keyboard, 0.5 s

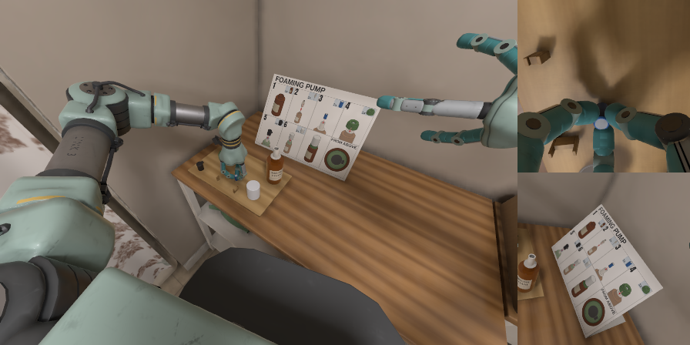R 267 140 291, -31 29 91, 95 4 31, 142, tips 0 -82 147, 71 41 147, -71 41 147. L -85 532 478, 0 100 0, 23 0 97, 8, tips 0 10 146, 11 -6 146, -11 -6 146. Base. Head 20 47. Camera 1367, 0 73 68, 100 0 0

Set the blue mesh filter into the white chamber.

L> d3 r37 q1 x8
